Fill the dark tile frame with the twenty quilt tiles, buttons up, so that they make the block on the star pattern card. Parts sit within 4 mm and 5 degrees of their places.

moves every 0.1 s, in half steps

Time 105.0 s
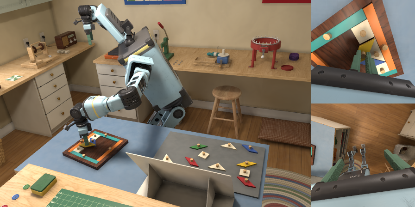C528 R380633738499600500490500599110e400616802 L388733569500600500473500596013e461658555

L502506498500498500500
L500510500
L498512500
L498512502
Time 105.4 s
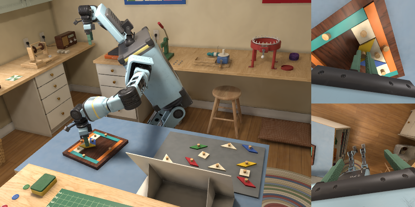C528 R380633738499600500490500599110e400616802 L388735569500600500472500596013e461658555

L496508502
hold
L498502500500500500510
L500502500500500500508
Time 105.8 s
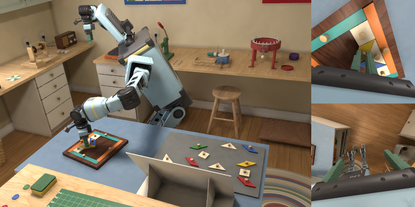C528 R380633738499600500490500599110e400615802 L387736569500600500472500596016e459658555

hold
hold
hold
hold
L502480500
